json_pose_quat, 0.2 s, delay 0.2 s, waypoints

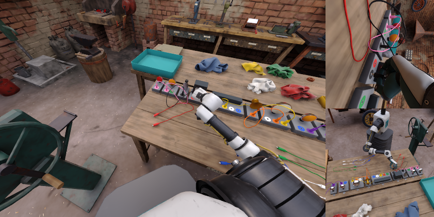R 471 -492 867, 27 -70 -66, 92 39 -4, 2, tips 17 34 106, 19 57 108, 6 45 63, -10 43 56, -22 42 51. Base. Camera 99 -37 1390, 57 -27 -77, -39 -92 3
{"arm": {"position": [0.471, -0.492, 0.867], "rotation": [0.334, 0.497, 0.763, -0.245], "gripper": 0.002, "thumb": [0.017, 0.034, 0.106], "index": [0.019, 0.057, 0.108], "middle": [0.006, 0.045, 0.063], "ring": [-0.010, 0.043, 0.056], "little": [-0.022, 0.042, 0.051]}, "base": [0.000, 0.000, 0.000]}

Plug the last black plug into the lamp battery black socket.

{"arm": {"position": [0.494, -0.510, 0.869], "rotation": [0.425, 0.495, 0.703, -0.282], "gripper": 0.000, "thumb": [0.019, 0.046, 0.100], "index": [0.020, 0.045, 0.101], "ring": [-0.010, 0.042, 0.057], "little": [-0.021, 0.042, 0.051]}}
